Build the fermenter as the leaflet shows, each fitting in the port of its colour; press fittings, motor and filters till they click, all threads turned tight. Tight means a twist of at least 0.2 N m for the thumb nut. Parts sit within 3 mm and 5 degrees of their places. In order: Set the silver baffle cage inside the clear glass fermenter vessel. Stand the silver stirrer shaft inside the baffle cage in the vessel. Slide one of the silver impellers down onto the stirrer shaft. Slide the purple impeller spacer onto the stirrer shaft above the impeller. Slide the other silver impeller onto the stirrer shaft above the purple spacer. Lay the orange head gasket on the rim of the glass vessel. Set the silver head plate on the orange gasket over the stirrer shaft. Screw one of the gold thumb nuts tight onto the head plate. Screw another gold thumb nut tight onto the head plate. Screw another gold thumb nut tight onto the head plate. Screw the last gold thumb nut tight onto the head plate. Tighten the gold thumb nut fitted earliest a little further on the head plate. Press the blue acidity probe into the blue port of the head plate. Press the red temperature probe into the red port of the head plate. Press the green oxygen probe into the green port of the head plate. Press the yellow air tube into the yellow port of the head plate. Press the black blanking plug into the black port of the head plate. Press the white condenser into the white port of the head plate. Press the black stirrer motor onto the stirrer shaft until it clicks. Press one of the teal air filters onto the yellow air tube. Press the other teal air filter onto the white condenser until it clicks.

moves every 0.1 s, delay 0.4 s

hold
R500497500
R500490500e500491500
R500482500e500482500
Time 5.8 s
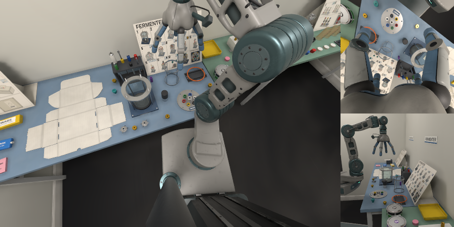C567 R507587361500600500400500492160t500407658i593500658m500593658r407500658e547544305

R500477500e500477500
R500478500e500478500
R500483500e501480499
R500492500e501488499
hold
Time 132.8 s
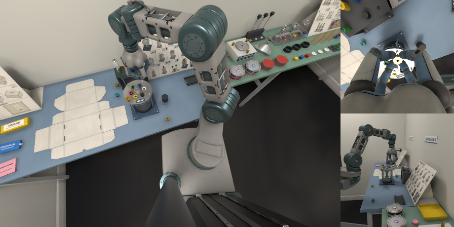C567 R459632366500600500562500421019t500482657i520500657m500520658r481500658e519553329

R500505500500497500500
R500505500
R500505500
R500506500
R501506500
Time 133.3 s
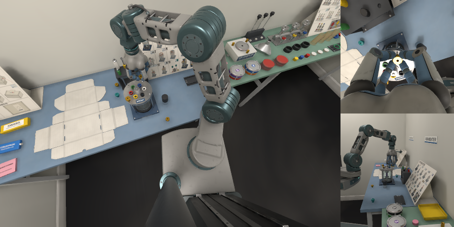C567 R459635366500600500566500425019t500482657i520500657m500520657r481500658e519553329

R501505500
R500505500
R500506500
hold
R501502500
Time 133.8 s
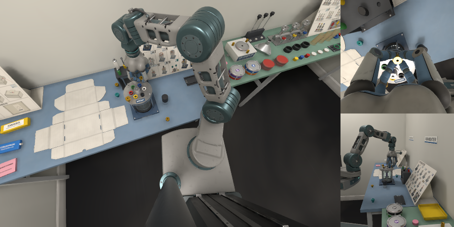C567 R459638366500600500566500425019t500481658i520500657m500520657r481500658e518554330

R501500500
hold
hold
hold
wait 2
R501500500500514500500t500513493i480501489m500479488r521501488
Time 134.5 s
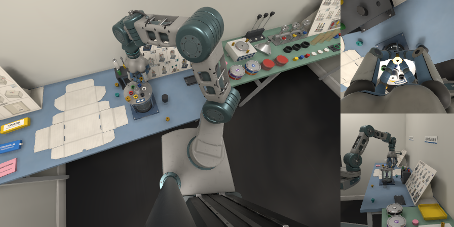C567 R459640366500600500566500425019t500481658i520500657m500520657r481500658e518554330

R501500500500529500500t500514493i479501488m500477487r523501487
R501499500500543500500t500515493i478501488r523501487
R501499500500552500500i478501488r523501487
R501499500500557500500i478501488r523501487
R501498500500558500500i478501488r523501487
R501498499500558499500
R501498499500557499500
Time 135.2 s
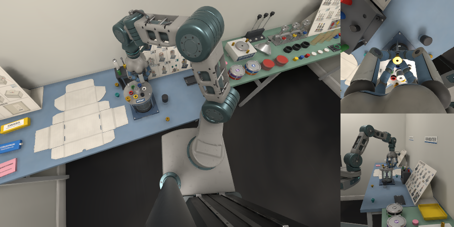C567 R459640366500600500525500403019t500481658i519500657m500520657r481500658e518554330

R501498499500557500500
R501498499501557500500
R501498499500557500500e501501500
R501498500500558500500
R501498500500558500500
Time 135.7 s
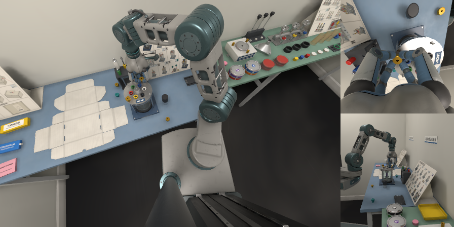C567 R459640366500600500429500430019t500481658i519500657m500520657r481500658e517553329

R501498500500558500500
R501498500500557500500
R501498500500557500500
R500498500501557500500
R501498500501558500500
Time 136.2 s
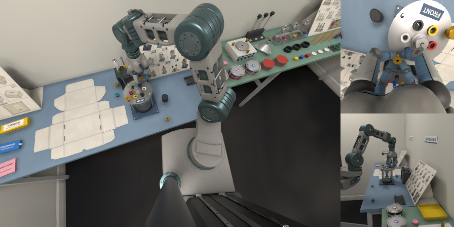C567 R459639366501600500404500527019t500482658i519500657m500520657r481500658e517552329

R501498500500558501500
R501498500500557501500
R501498500501557500500e501500500
R501498500501558500500
R501498501500558500500
